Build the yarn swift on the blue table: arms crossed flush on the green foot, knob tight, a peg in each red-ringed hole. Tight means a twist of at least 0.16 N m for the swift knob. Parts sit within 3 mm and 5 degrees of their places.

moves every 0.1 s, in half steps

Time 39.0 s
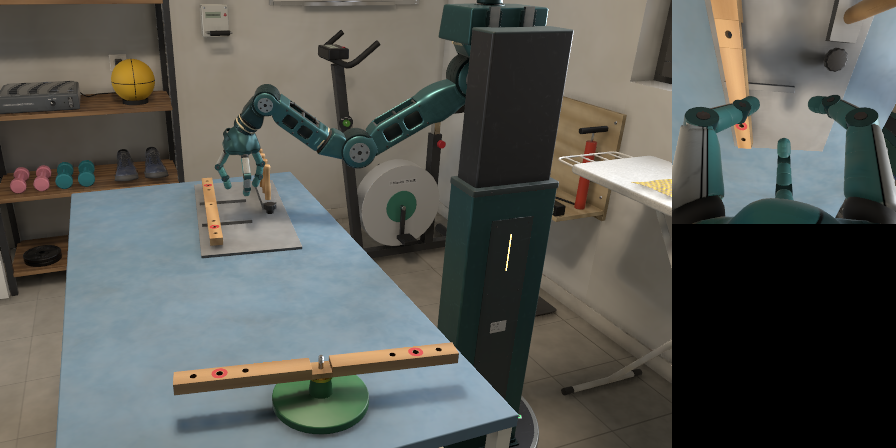C523 R439638635500600500598500481066t500459653i535520653m464521652e515612636

B571500500
B571500500
B570500500
B568500501
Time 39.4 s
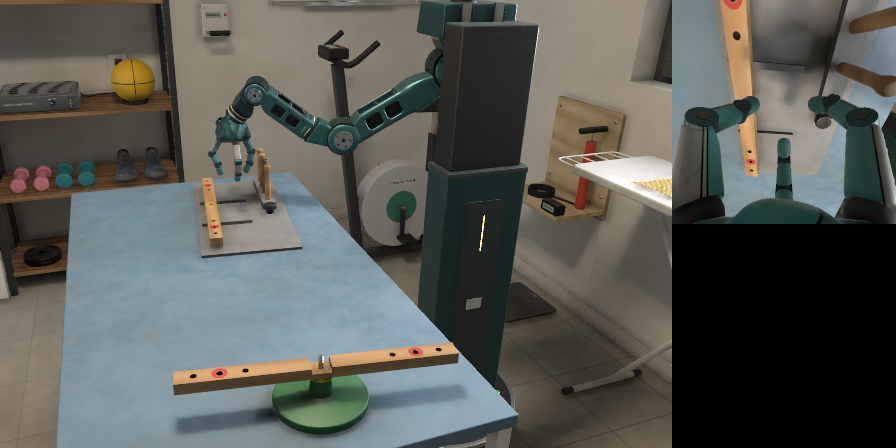C523 R429638664500600500598500481066t500459653i535520653m464521652e505612665

B565500500
B561500500
B556500500
B550500501
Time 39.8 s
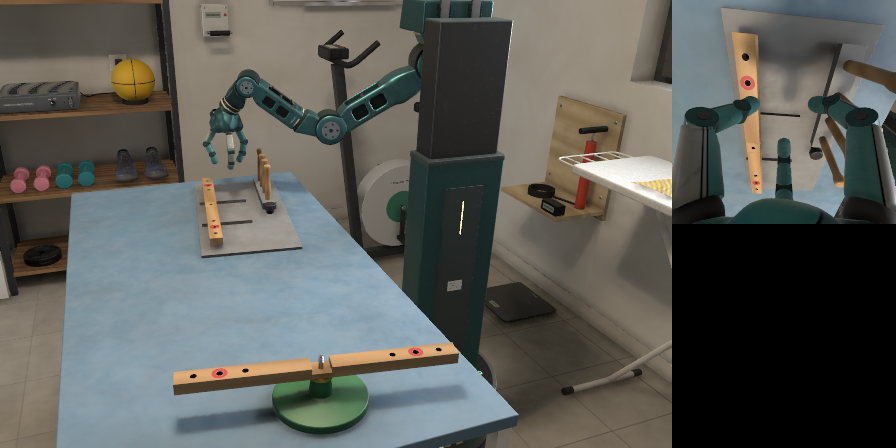C523 R420638688500600500598500481066t500459653i535520653m464521652e496612690

B542500500
B535500500
B527500500
B519500500
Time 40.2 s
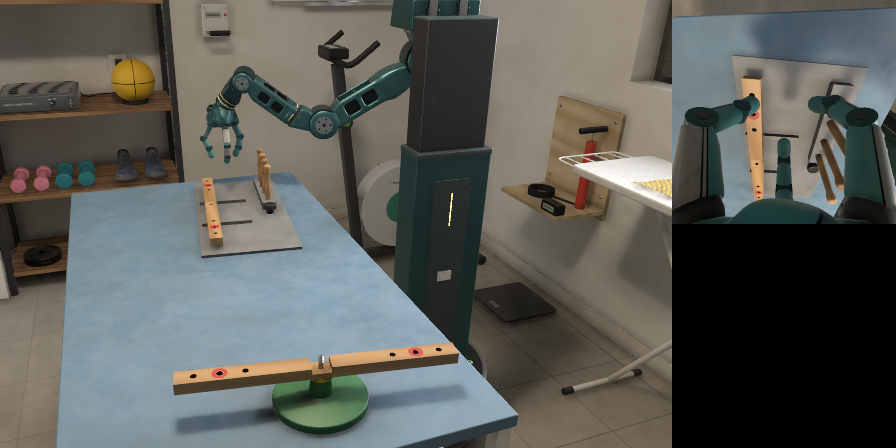C523 R416638701500600500598500481066t500459653i535520653m464521652e491612704

B510500500
hold
hold
hold
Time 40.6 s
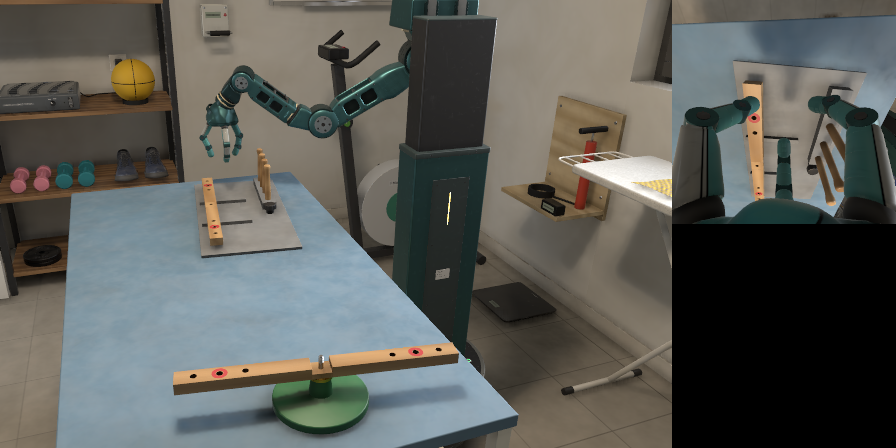C523 R415638702500600500598500481066t500459653i535520653m464521652e490612707

hold
hold
R500502489500498500500
R502502468500494500500
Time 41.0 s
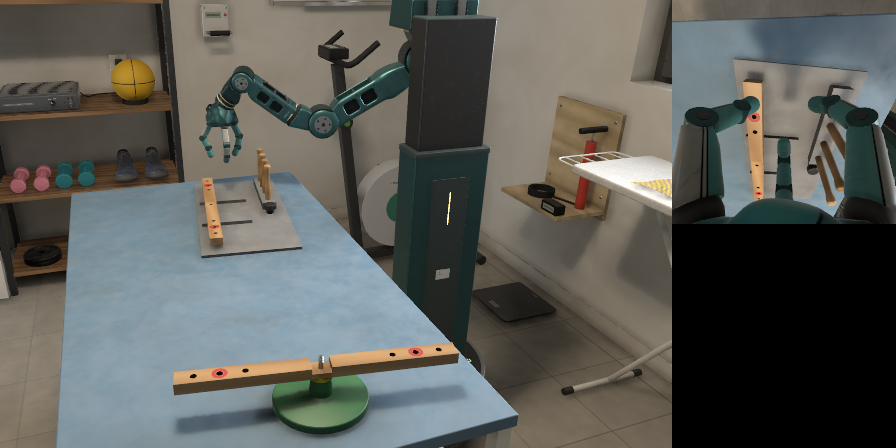C523 R415638701500600500598500482066t500459653i535520653m464521652e490612706

R505504438500488500500
R507506417500482500500
R509508401500480500500
R509508393500478500500
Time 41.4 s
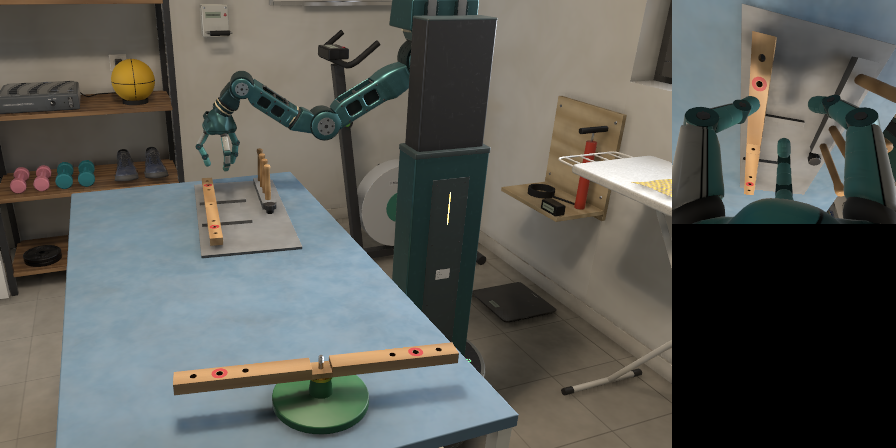C523 R417640682500600500600500495066t500459653i536520653m464521652e491611699

R509510390500478500500
R509510390500478500500
R509508390499478501500
R507508391497480500500
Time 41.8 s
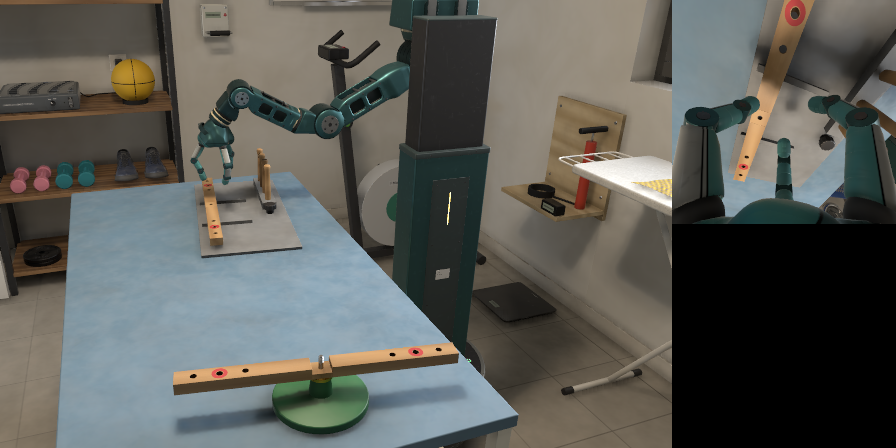C523 R419642658500600500599500512066t500459653i536520653m464521652e493607687

R507508394497480500500
R507510400500482500500
R507514420500486500500
R504516446499490501500
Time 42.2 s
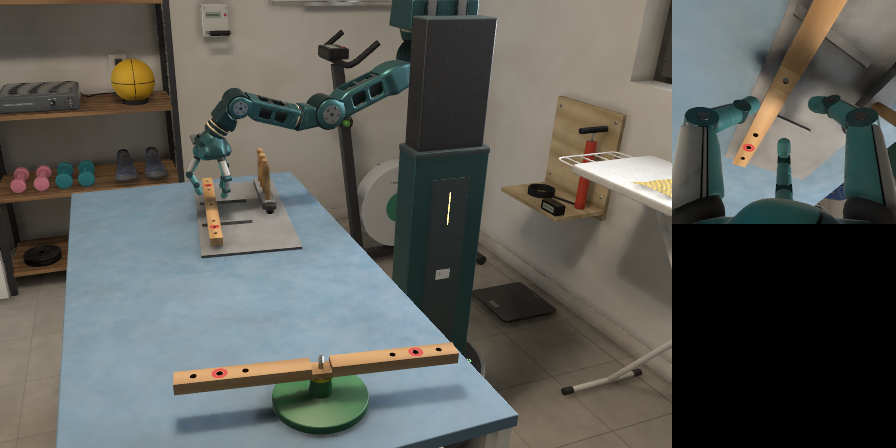C523 R420645639501600501597499523066t500459653i536521653m464521652e493598677

R501518475
R499514493
R499508501
R501506501
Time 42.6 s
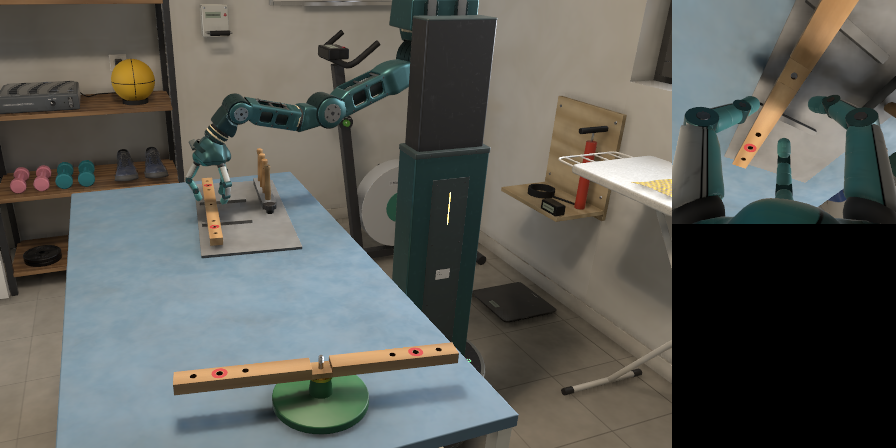C523 R420647637500600500597500525066t500459653i536521653m464521652e493597675

hold
hold
hold
R500506500
R500514500
